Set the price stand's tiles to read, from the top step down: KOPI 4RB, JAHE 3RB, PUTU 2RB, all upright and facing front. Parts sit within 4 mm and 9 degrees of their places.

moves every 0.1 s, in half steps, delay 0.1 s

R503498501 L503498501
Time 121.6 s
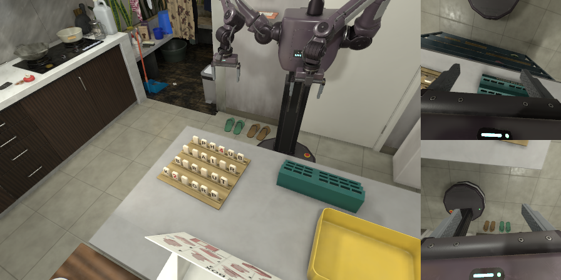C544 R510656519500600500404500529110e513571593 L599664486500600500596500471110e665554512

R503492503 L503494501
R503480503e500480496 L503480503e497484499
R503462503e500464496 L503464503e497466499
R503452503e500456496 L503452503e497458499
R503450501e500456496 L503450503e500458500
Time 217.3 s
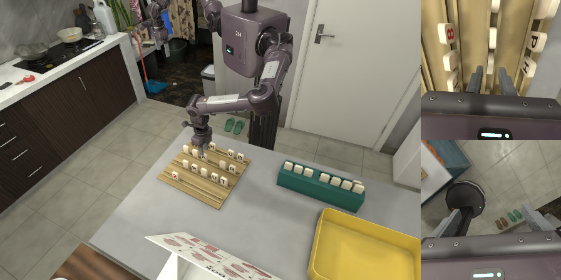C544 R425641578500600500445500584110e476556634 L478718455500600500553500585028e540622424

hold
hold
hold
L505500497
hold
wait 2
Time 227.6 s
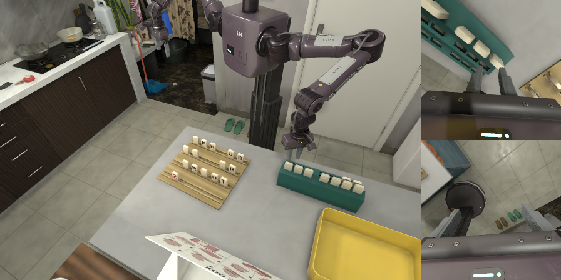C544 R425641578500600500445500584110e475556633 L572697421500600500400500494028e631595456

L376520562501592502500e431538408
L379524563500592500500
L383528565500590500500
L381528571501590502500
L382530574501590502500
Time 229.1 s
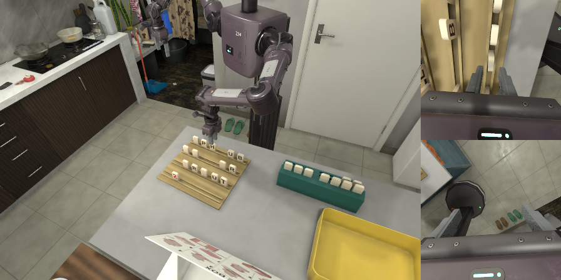C544 R425641578500600500445500584110e476556634 L490717473500600500552500585028e539621424

hold
L502500499
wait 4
L504500498
L505500497
hold
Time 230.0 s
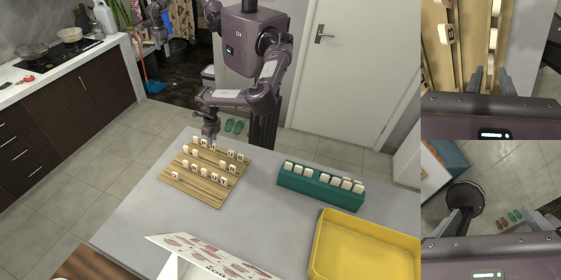C544 R425641578500600500445500584110e475556634 L489718473500600500553500585028e538622425

hold
hold
L502510499
L502522499500498500500
L503530501500496500500
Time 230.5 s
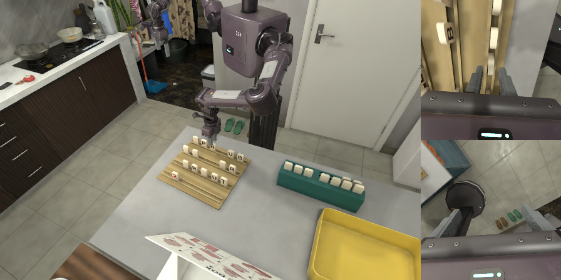C544 R425641578500600500445500584110e475556634 L490720472500600500552500585028e538622425

L502530499500498500472
L502524499
L500514500
L503506501
hold
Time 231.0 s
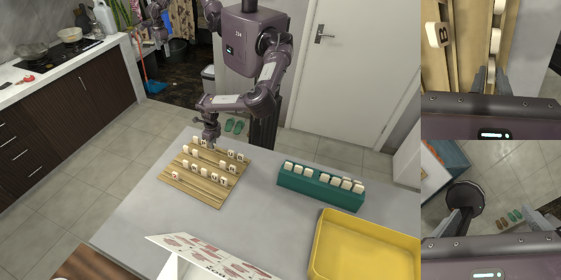C544 R425641578500600500445500584110e475556634 L489726473500600500551500586012e538626426

hold
hold
hold
L503488501
L503476501
L502464499
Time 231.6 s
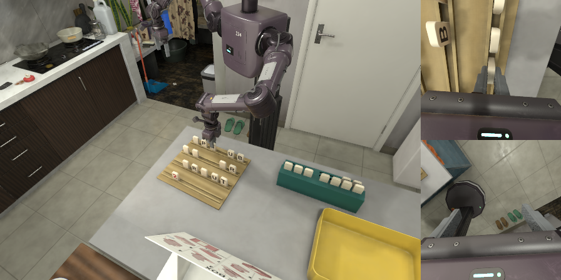C544 R425641578500600500445500584110e475556634 L490725473500600500551500586011e538625426

L505458496
L518454487500498500500
L538452472500492500500
L565452450500480500500
L591454429500466500500
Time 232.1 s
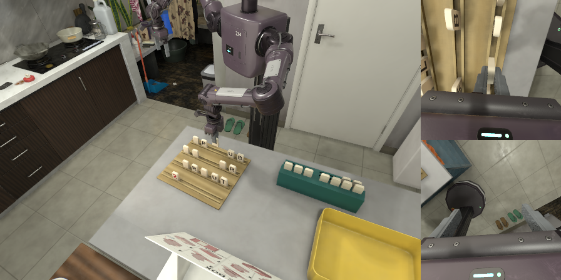C544 R425642578500600500445500584110e476556634 L493714470500600500549500587011e544620422

L607456422500446500500
L615460420500430500500
L616462422500420500500
L618464426500412500500
L619466429499410498500
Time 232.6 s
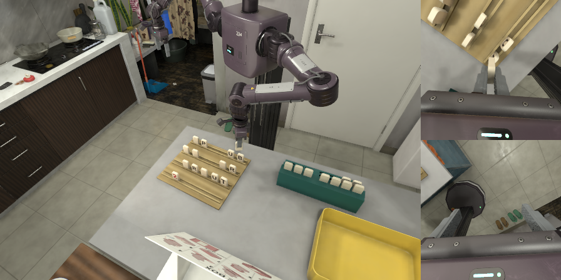C544 R426641578500600500445500584110e475556634 L521702449499600500496500600011e586612420

L622468430501410497500
L623468437502410499500
L624470438500408500500e607466603
L627472441499408498500e578444596
L629472445499410498500e553424590
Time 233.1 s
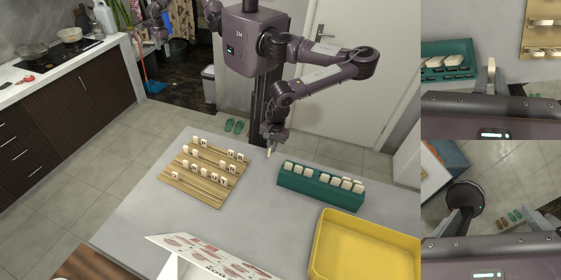C544 R426641578500600500445500584110e475556633 L558693429499600501416499554011e624603444

L628476447499410498500e539430583
L629482449500410500500
L630492453500410500500
L628502458499410498500e517496547
L622518463499412498500e514512531
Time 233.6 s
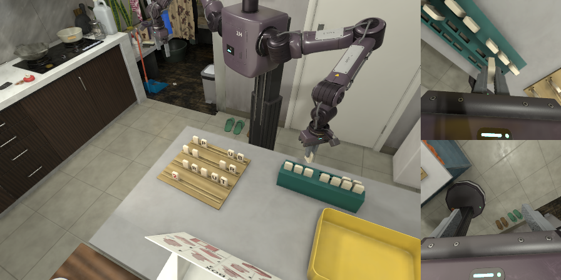C544 R425641578500600500445500584110e475556633 L594688414499600500405500470011e635589466

L611534468500416500500
L591550478500428500500
L569562483499440498500
L544566491499458498500
L524562495499476498500e499530483
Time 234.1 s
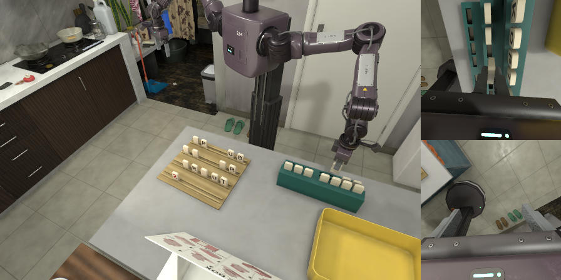C544 R426641578500600500445500584110e475556633 L618699407499600500443500418011e637594469

L511548499e499524487
L503532503500498500500e497514488
L502516504e499508494
hold
hold
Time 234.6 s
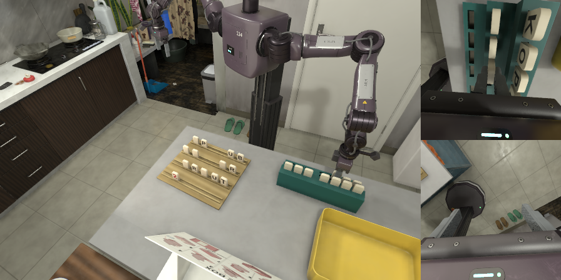C544 R425641578500600500445500584110e475556633 L621711406500600501453500412011e636599465

hold
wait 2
L500498504
L498498505
hold
hold
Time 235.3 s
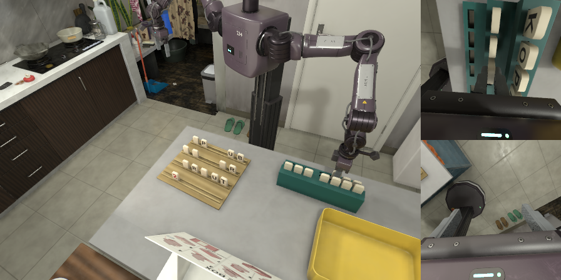C544 R426641578500600500445500584110e475556633 L621711407500600500452500412011e636599465

hold
L501500502
L502504504
L502508504
L501510502
L501510502
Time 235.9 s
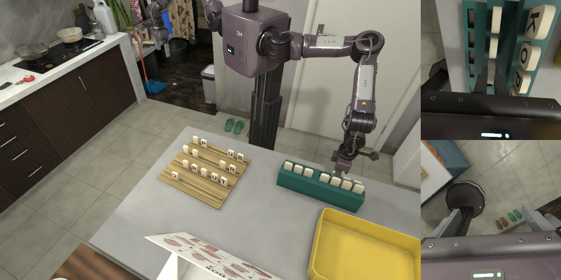C544 R426641578500600500445500584110e475556633 L621713407500600500452500412011e636600465

L501508502
L501508502
L501510502
L502510504
hold
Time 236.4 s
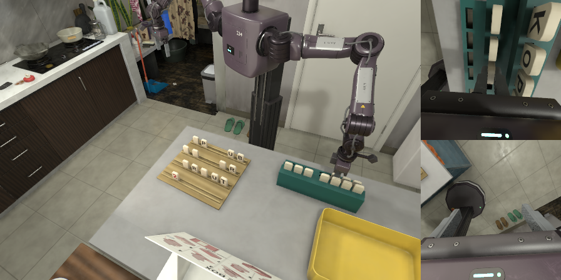C544 R426641578500600500445500584110e475556633 L621716407500600501452500412011e636601463

hold
hold
L501498502500500500517
hold
hold
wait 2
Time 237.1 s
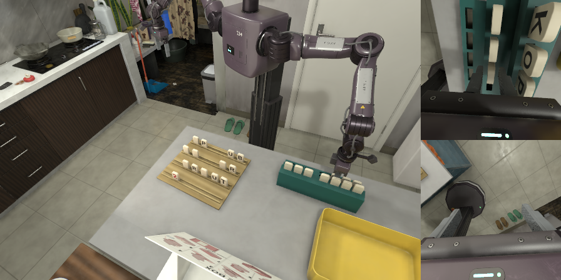C544 R426641578500600500445500584110e475556633 L621716407500600501452500412028e636601463

hold
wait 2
L500480504
L500458504
L500444504
L494440505
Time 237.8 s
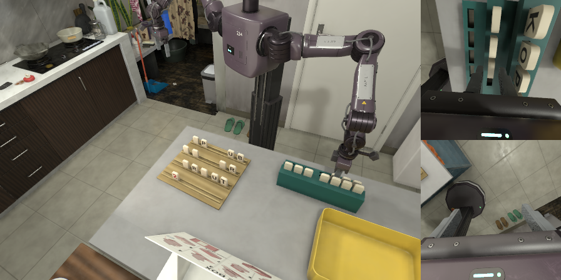C544 R426641578500600500445500584110e475556633 L621711407500600500452500412028e636599465

L469442510e505486520
L440448517e507496519
L407460528
L384472536
L372486542
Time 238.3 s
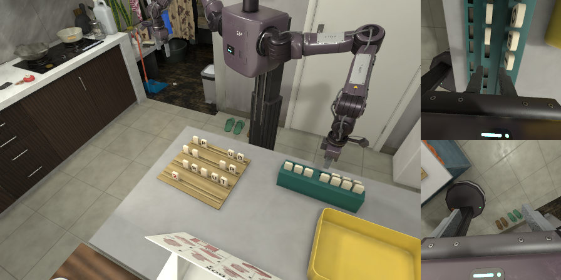C544 R426641578500600500445500584110e475556633 L604697411500600500452500412028e637596469

L371496544e486520456
L372506546e476526438
L373510550e466524426
L375516553500502500500e451524413
L376520555e436526404
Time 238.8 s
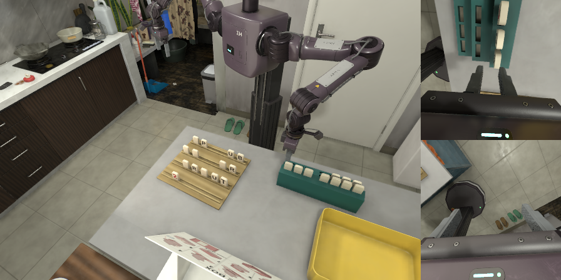C544 R425641578500600500445500584110e475556633 L572697422500600500452500412028e631600455

L375522558501502502500e414528399
L376522560
L378524565500502500500
L379524567
L381522571501502502500
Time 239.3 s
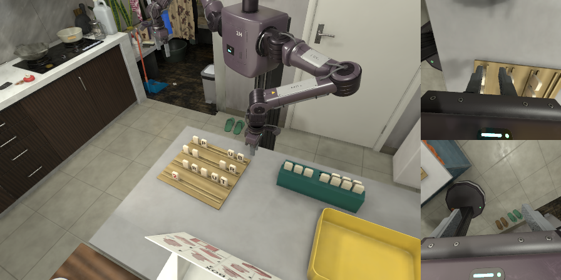C544 R425641578500600500445500584110e475556633 L538704438500600500450500413028e605608428

L381522572501504502500
L382522574e335532477
L386520577e334522498
L387518579498502501500e337508514
L388518583e342498531
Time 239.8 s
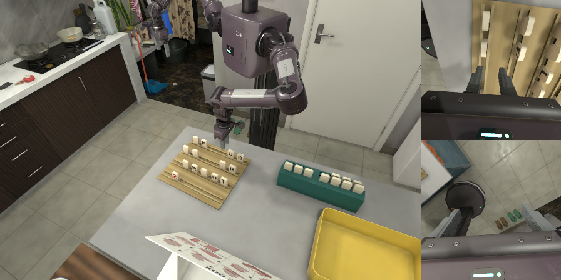C544 R425641578500600500445500584110e475556634 L502711460500600500449500414028e561617418

L393516583501502502500e357504548
L398516580501502502500e376512560
L415514573
L427512562
L447510547
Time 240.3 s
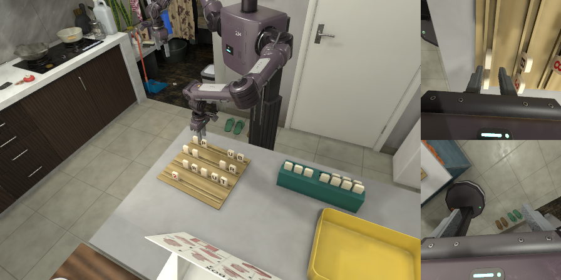C544 R425641578500600500445500584110e475556634 L476716479500600500448500415028e525620432

L466508531
L483506517
L493502508
hold
L502500499
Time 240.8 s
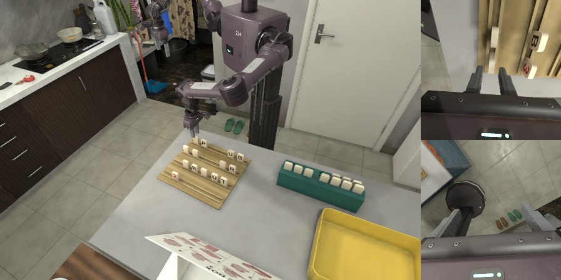C544 R425641578500600500445500584110e475556634 L466718487500600500447500415028e516622440

hold
hold
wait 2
L504498498
L505498497
hold
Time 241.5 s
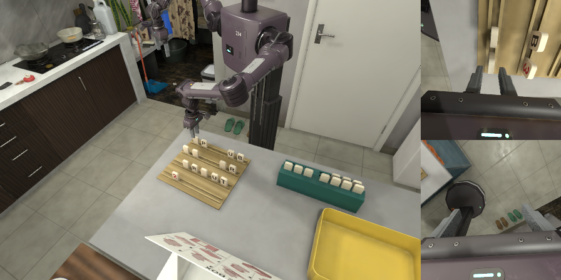C544 R425641578500600500445500584110e475556634 L466718487500600500447500415028e516622439

hold
hold
L504510498
L504522498
L504530498500502500500
L502532499500502500472
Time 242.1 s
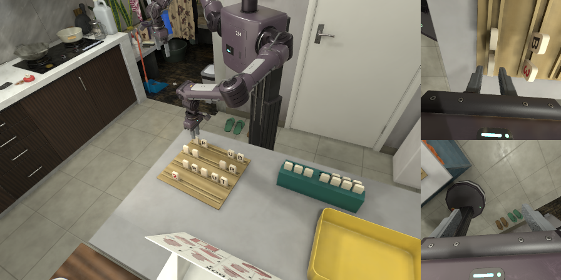C544 R425641578500600500445500584110e475556634 L467720487500600500447500415028e516624440

L503524501
L503516501
hold
hold
hold
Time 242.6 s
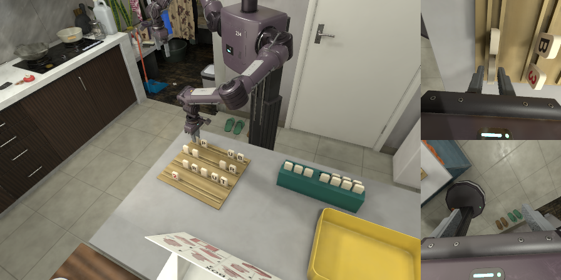C544 R425641578500600500445500584110e475556634 L467726487500600500447500415024e516627441

hold
hold
hold
L504480498
L504458498e498474492
L504444498e499466489
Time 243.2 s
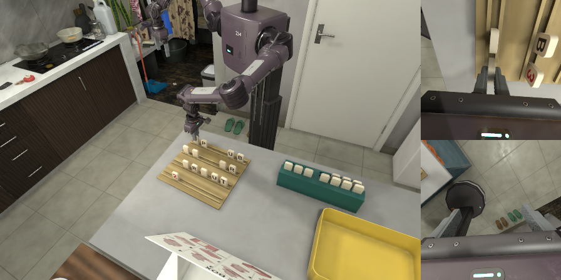C544 R425641578500600500445500584110e475556634 L467725487500600500447500415011e516626440

L505438497e498456490
L519440484e509448481
L540446468e529450467
L570454446e558446449
L594460428e588450437
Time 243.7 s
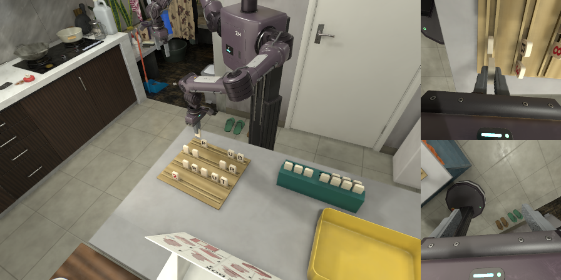C544 R425641578500600500445500584110e475556634 L471709483500600500447500415011e519614435

Re496496495 L608466419e612464437
L612472417500498500500e627478446
Re496502495 L615474420e641484457
L616476422e653488473
L618476426499498498500
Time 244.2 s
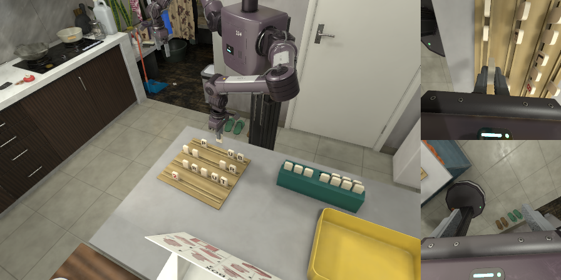C544 R425642578500600500445500584110e475556634 L502700460499600500447500415011e552604419

L619476428
L622478430
L623478432500498500500
L623478437500496500500
L624478440e637516595
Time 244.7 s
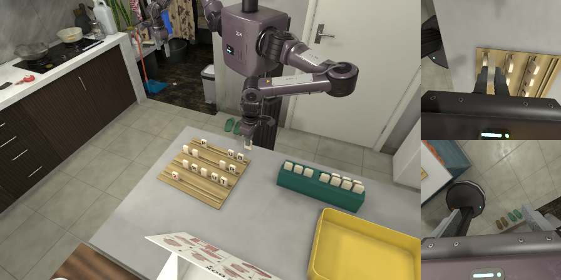C544 R426641578500600500445500584110e475556634 L535693440499600500449500414011e601607426

Re498498496 L626482444499496498500e613486602
Re498500496 L631484444e592458603
L630488447499498498500e568436599
L630494448499498498500e541416584
L628504452e520412568
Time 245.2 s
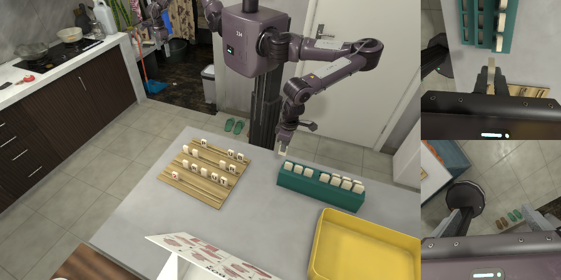C544 R426641578500600500445500584110e475556633 L570689425499600501451500413011e631601454

L627516456498498501500e513442558
L623532461e510476540
L613544468e504494518
L593552477e500504500
L572554484499498498500e500512491
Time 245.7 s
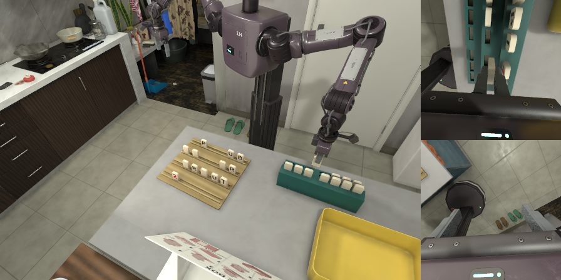C544 R426641578500600500445500584110e475556633 L602697414499600500452500412011e635588467

L548552489e500518485
L526548495
L512538501
L503524503
L501510502
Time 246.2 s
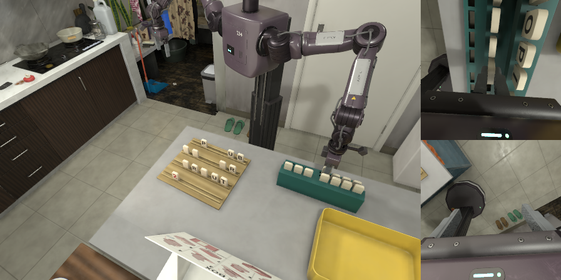C544 R426641578500600500445500584110e475556633 L612711411500600500453500412011e634592463

hold
hold
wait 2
L497498503
L496498506
hold
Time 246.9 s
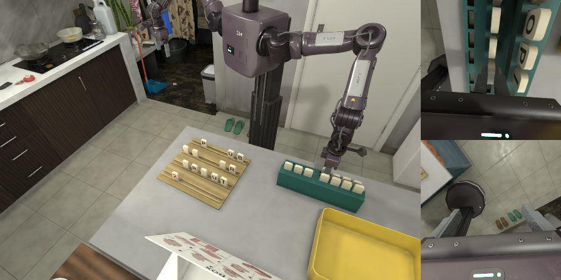C544 R426641578500600500445500584110e475556633 L612711411500600500453500412011e634593463

hold
hold
L501500502
L503504501
L500508500
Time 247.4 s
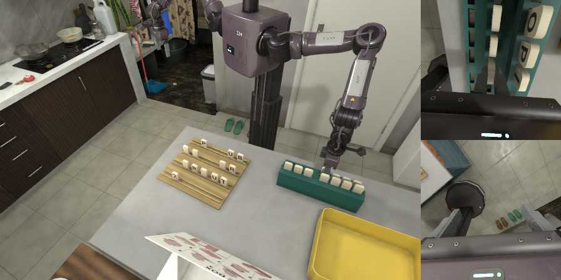C544 R426641578500600500445500584110e475556633 L611712412500600500453500412011e634592463

L500510500
L501510502
L502510504
L502510504
L501508502
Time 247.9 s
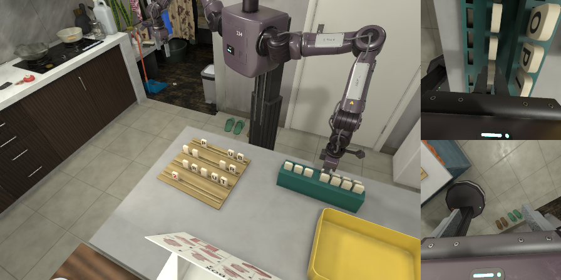C544 R426641578500600500445500584110e475556633 L611715412500600500453500412011e634594461

L501508502
L501506502
hold
hold
L502498504500500500517
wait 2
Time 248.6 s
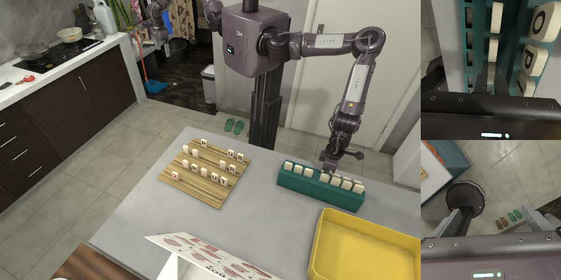C544 R426641578500600500445500584110e475556633 L611717412500600500453500412011e633594460

hold
hold
hold
hold
hold
L501484502
